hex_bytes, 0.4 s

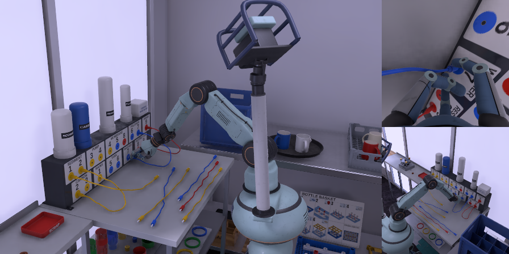R -283 858 1923, -70 70 16, -62 -70 34, 35, tips 0 28 102, 20 12 147, -21 12 147. Base. Camera 889, 1 33 94, 100 -2 0

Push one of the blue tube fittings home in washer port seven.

800800800800800800FDC8008008007307887568DD78574F800800800
